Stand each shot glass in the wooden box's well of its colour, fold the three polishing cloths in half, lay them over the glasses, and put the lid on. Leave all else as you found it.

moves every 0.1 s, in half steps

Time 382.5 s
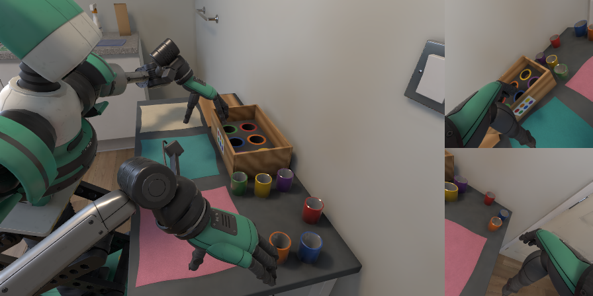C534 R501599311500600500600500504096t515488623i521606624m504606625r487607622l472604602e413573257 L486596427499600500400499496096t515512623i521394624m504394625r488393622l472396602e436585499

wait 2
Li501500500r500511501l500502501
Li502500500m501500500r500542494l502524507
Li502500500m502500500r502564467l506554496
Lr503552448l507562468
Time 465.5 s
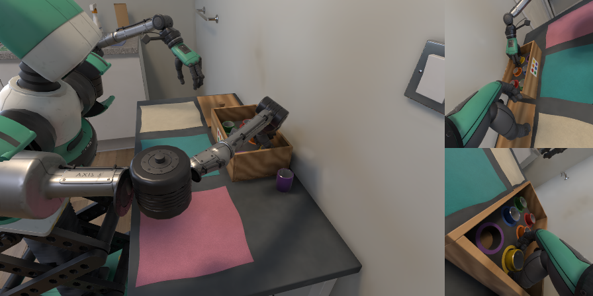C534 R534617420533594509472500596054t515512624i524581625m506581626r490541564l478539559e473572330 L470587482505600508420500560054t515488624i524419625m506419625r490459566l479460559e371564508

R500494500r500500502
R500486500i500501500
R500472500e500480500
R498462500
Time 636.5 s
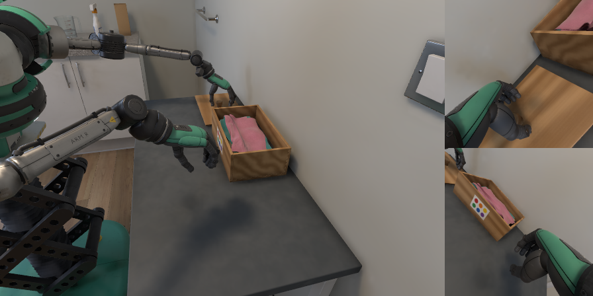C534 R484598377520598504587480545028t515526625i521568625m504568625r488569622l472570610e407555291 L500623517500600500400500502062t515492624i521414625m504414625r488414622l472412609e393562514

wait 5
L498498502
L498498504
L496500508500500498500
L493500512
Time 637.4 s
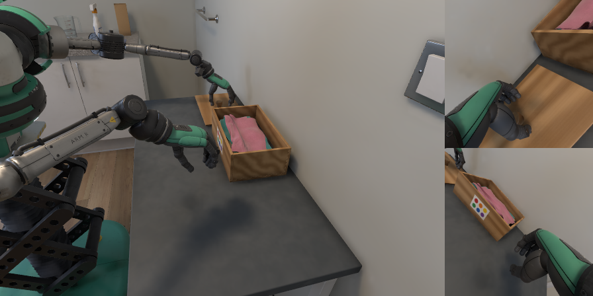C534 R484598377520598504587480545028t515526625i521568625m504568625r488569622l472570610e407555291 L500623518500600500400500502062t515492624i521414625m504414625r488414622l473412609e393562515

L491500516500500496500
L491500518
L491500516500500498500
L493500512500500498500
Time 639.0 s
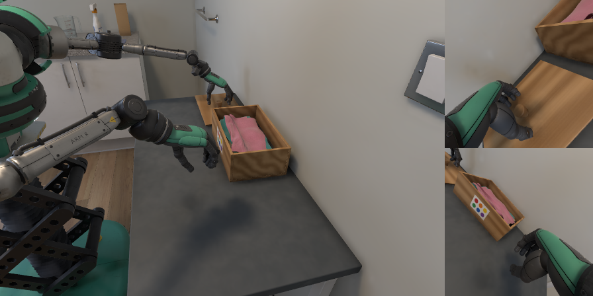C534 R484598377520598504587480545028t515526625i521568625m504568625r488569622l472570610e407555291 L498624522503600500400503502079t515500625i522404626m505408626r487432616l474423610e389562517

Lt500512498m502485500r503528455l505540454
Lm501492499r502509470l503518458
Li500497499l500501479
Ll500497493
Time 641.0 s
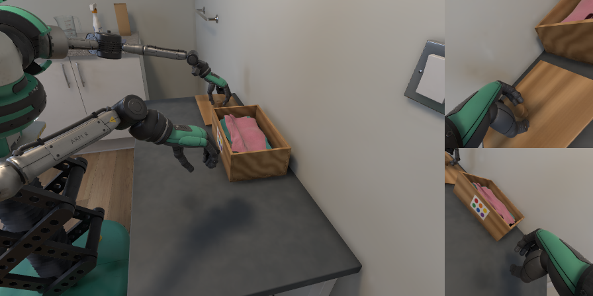C534 R484598377520598504587480545028t515526625i521568625m504568625r488569622l472570610e407555291 L498624522503600500400503502037t515481625i524429626m506429625r490460566l479461559e389562517

Lt500497500
L498504500
L498504500502500500500
hold
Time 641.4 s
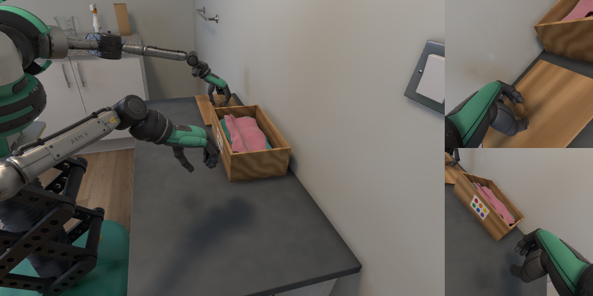C534 R484598377520598504587480545028t515526625i521568625m504568625r488569622l472570610e407555291 L497625522503600501400503502034t515478625i524429626m506429625r490460566l478461560e389563517

L500502500
L500504500
hold
L500504502
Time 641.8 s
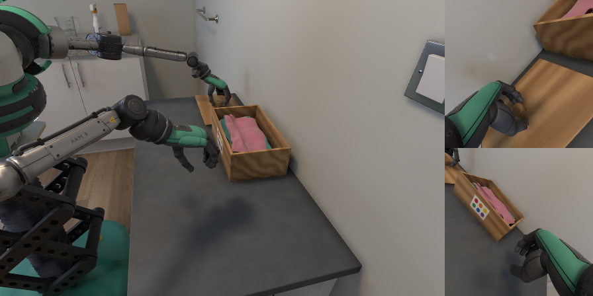C534 R484598377520598504587480545028t515526625i521568625m504568625r488569622l472570610e407555291 L497625522503600501400503503034t515478625i524429626m506429625r490460566l478461560e389563517

hold
L498502500
hold
L500502500
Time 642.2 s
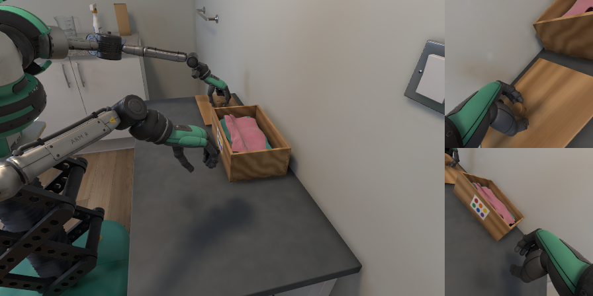C534 R484598377520598504587480545028t515526625i521568625m504568625r488569622l472570610e407555291 L497626522503600501400503503034t515478625i524429626m506429625r490460566l478461560e389563517

hold
L500500500
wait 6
L500498500t500494500i500506500m500505500
hold
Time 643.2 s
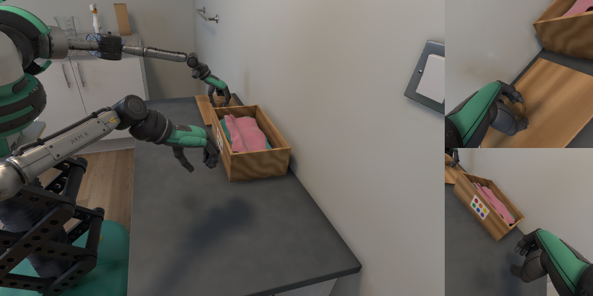C534 R484598377520598504587480545028t515526625i521568625m504568625r488569622l472570610e407555291 L497626522503600501400503503029t515476625i524431626m506431626r490460566l478461560e389563517

Li500506500m500506500
Lt500495500i500506500m500506500
Lt500498500i500502500m500502500
Lt500494499i500503499m500503499l500500499
Lt501488496i499506497m500505497r500500497l501500497
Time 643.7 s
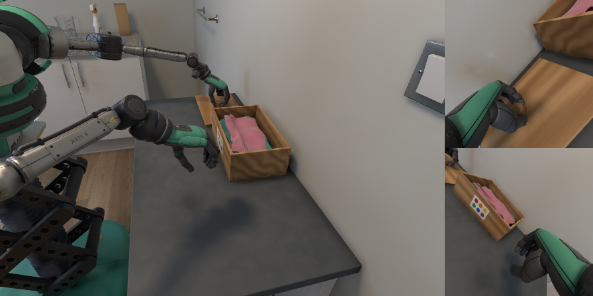C534 R484598377520598504587480545028t515526625i521568625m504568625r488569622l472570610e407555291 L497626522503600501400503502020t515471625i524437626m506436626r490460566l478461560e389563517

Lt501484495i499508498m500507497
Lt501486496i499507498r500500497
Lt501486495i499507498m499507497r500500497l501500497
Lr500500497
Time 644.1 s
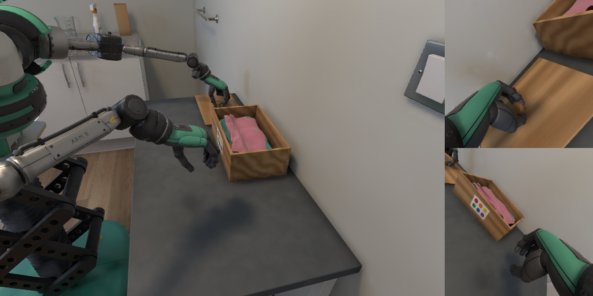C534 R484598377520598504587480545028t515526625i521568625m504568625r488569622l472570610e407555291 L497626522503600501400503503016t515468624i524438625m506437625r490460562l479461556e389563517

Lr500500497
Lt501487496m500507497r500500497l500500498
hold
Lt501486496i499507498r500499497l500500498
hold
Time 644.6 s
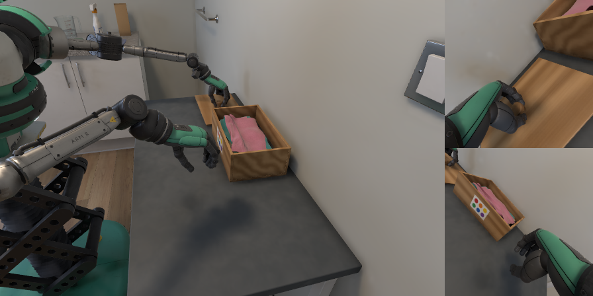C534 R484598377520598504587480545028t515526625i521568625m504568625r488569622l472570610e407555291 L497626522503600501400503503015t515468623i524438625m506437625r491460558l479461553e389563517

L498494498
Lr499499499l500499499
L500494500
hold
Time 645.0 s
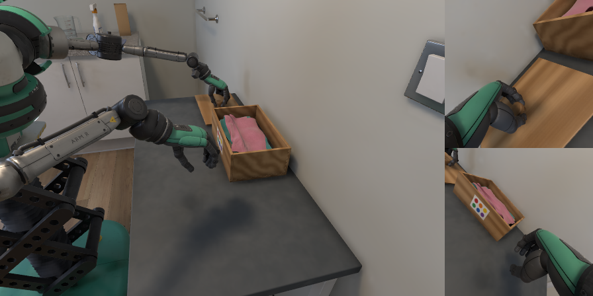C534 R484598377520598504587480545028t515526625i521568625m504568625r488569622l472570610e407555291 L497626522503600501400503502015t515468623i524438625m506437625r490459557l479460552e389563517

Lt501487496r500498499l500499499
hold
hold
L498494498
L498492498
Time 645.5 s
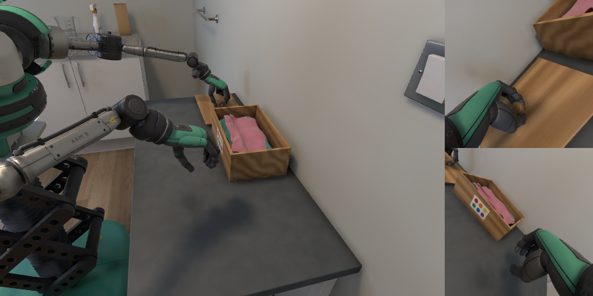C534 R484599377520598504587480545028t515526625i521568625m504568625r488569622l472570610e407555291 L497626522503600501400503503015t515468623i524438625m506437625r490457556l478459551e389563517

L498490500
L500488500
L500484500
L500482500
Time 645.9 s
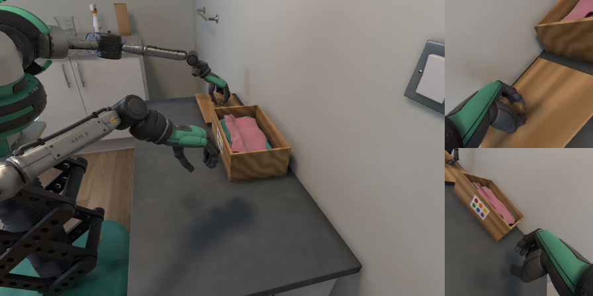C534 R484599377520598504587480545028t515526625i521568625m504568625r488569622l472570610e407555291 L497624522503600501400503502015t515468623i524438625m506437625r490457556l478459551e389563517

L498482500
L498484498
L500486498
L500488500
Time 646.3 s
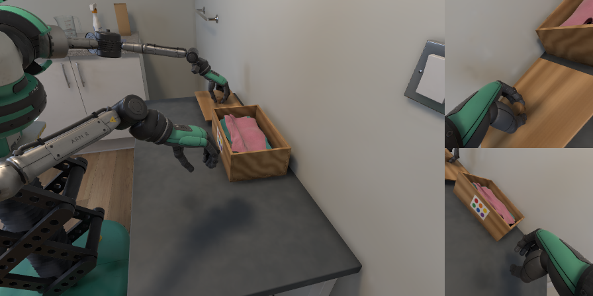C534 R484598377520598504587480545028t515526625i521568625m504568625r488569622l472570610e407555291 L498621522503600501400503503015t515468623i524438625m506437625r490457556l478459551e389562518

hold
hold
L498496500
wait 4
L500498500
hold
hold
hold
L498494500
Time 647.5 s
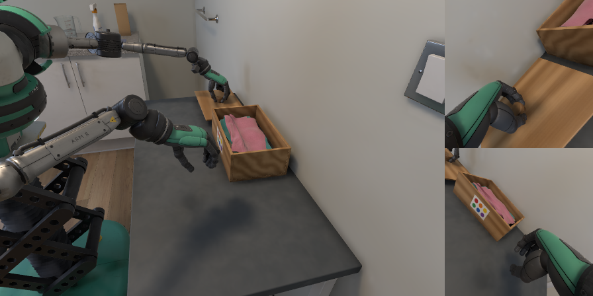C534 R484599377520598504587480545028t515526625i521568625m504568625r488569622l472570610e407555291 L497621522503600501400503502015t515468623i524438625m506437625r490457556l478459551e389561518

L498488500
L498478500
L500470500
L500460500
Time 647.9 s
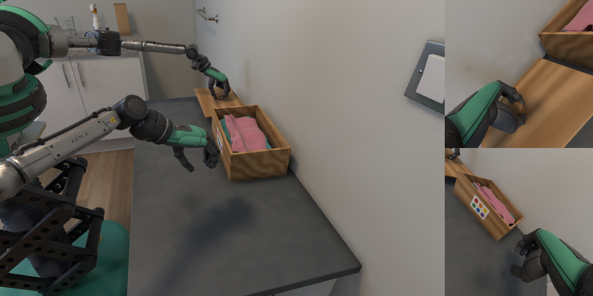C534 R484599377520598504587480545028t515526625i521568625m504568625r488569622l472570610e407555291 L497617522503600501400503503015t515468623i524438625m506437625r490457556l478459551e388560519

L500452498e498476506
L498442498
L498434498
L498432500
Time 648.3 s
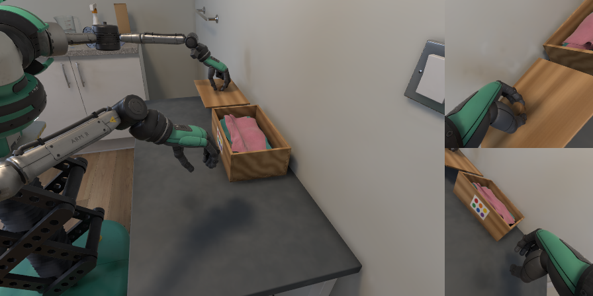C534 R484598377520598504587480545028t515526625i521568625m504568625r488569622l472570610e407555291 L497605522503600501400503503015t515468623i524438625m506437625r490457556l478459551e388555520

L500432500
L500434496
L503442488
L505458472
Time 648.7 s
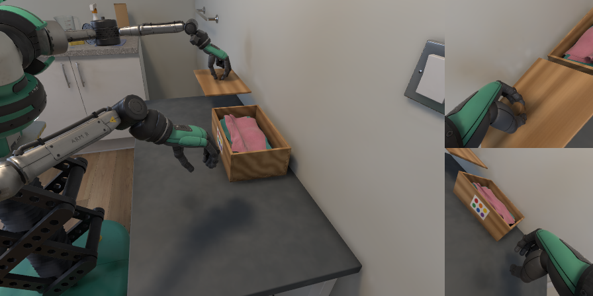C534 R484599377520598504587480545028t515526625i521568625m504568625r488569622l472570610e407555291 L498593521503600501400503502015t515468623i524438625m506437625r490457556l478459551e388551520

L510476454
L515488443e515490489
L517494437500502500500e517490487
L517496435e517492485
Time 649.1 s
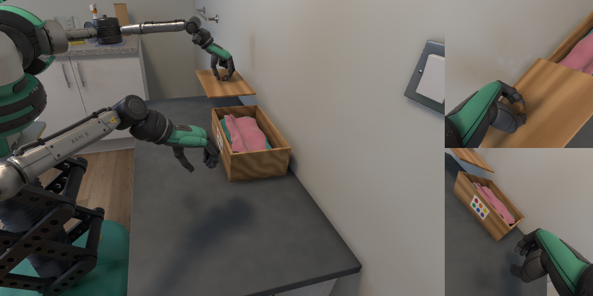C534 R484599377520598504587480545028t515526625i521568625m504568625r488569622l472570610e408555291 L501591509503600501400503503015t515468623i524438625m506437625r490457556l478459551e391549518

L515498435
L515496435
L515496435
L515496437
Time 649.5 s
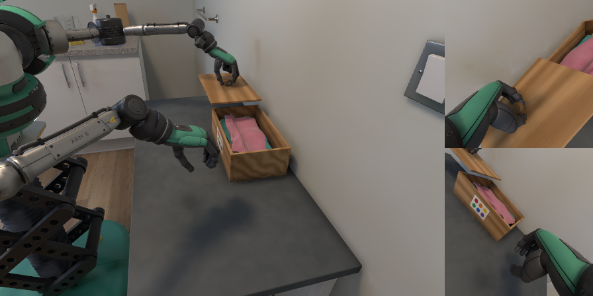C534 R484599377520598504587480545028t515526625i521568625m504568625r488569622l472570610e407555291 L504591495503600501400503503015t515468623i524438625m506437625r490457556l478459551e395549514

L515496437
L515496435i498508497l500499500
L515496435500502498500
L515496435
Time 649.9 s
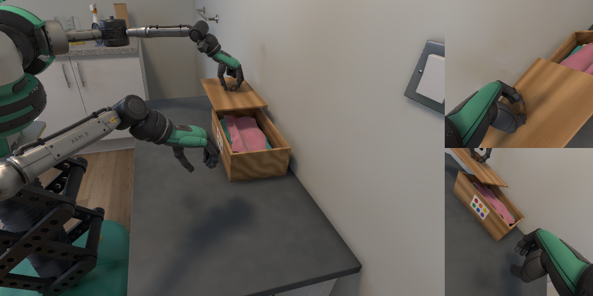C534 R484599377520598504587480545028t515526625i521568625m504568625r488569622l472570610e407555291 L508591482504600501400503504015t515468623i523439625m506437625r490457556l478458551e400549509

L517496437e526492467
L517496437e526490465
L515496437e528492463
L513498435e528498461
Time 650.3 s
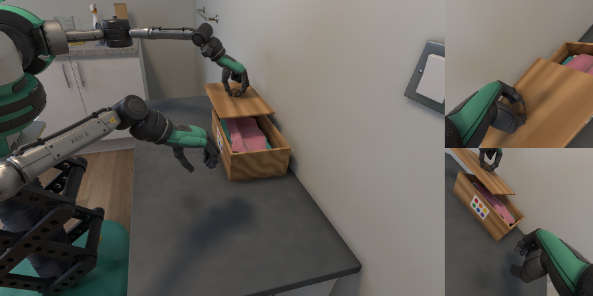C534 R484599377520598504587480545028t515526625i521568625m504568625r488569622l472570610e408555291 L511591468503600501400503504015t515468623i523439625m506437625r490457556l478458551e406548502

L515496437500502500500e526496459
L515496437
L515496437
L515496435
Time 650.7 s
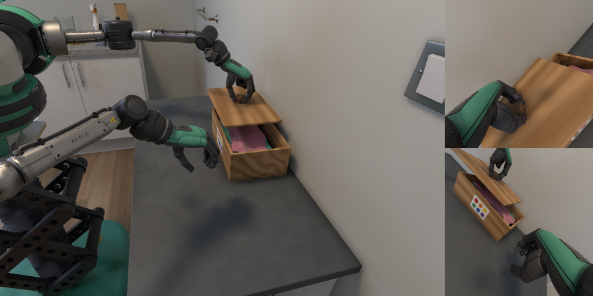C534 R484599377520598504587480545028t515526625i521568625m504568625r488569622l472570610e408555291 L515591455503600501400503505015t515468623i523439625m506437625r490457556l478458551e411547493

L515496435
L513496439
L513496445
L510498454
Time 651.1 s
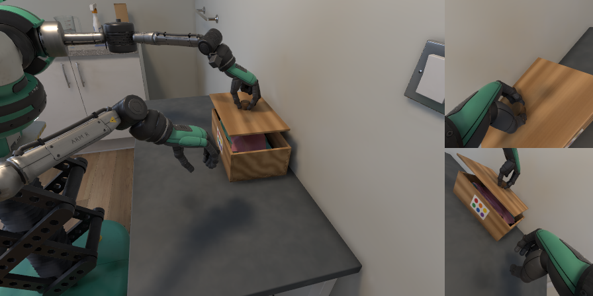C534 R484599377520598504587480545028t515526625i521568625m504568625r488569622l472570610e407555291 L518591443503600501400503505015t515468623i523439625m506437625r490457556l478458551e415547482

L508502464t500486496
L505510476
L503514486
L500520496
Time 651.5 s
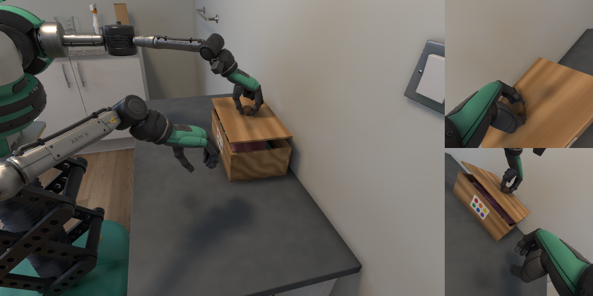C534 R484599377520598504587480545028t515526625i521568625m504568625r488569622l472570610e407555291 L519594438504600501400503505015t515468623i523439625m506437625r490457556l478458551e417548476

L500520500
L500516500
L498508500
L498502500
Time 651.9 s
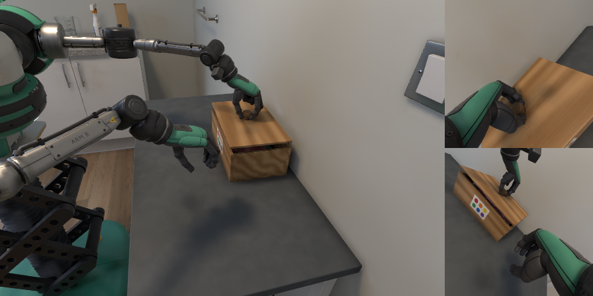C534 R484599377520598504587480545028t515526625i521568625m504568625r488569622l472570610e407555291 L519597438503600501400503505015t515468624i523439625m506437625r490457556l478458551e416550476

hold
hold
L500500500
L500502500
L500504502
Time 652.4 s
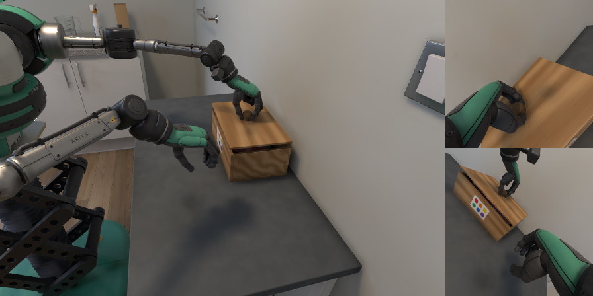C534 R484599377520598504587480545028t515526625i521568625m504568625r488569622l472570610e407555291 L520598438504600501400503505015t515468624i523439625m506437625r490457556l478458551e417551476

L500504502502500502500
L500504500
L500502498
hold
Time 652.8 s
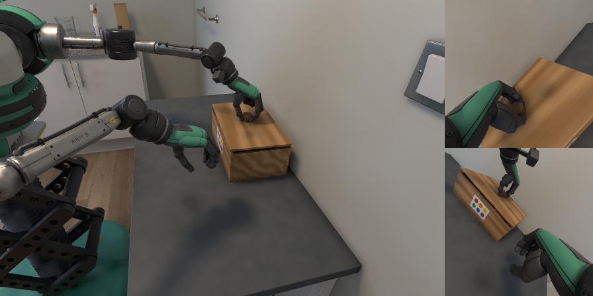C534 R484599377520598504587480545028t515526625i521568625m504568625r488569622l472570610e407555291 L520599438502600502400502505015t515468624i523439625m506437625r490457556l478458551e417551474

hold
hold
L500496500502498498500
L500496500502496498500
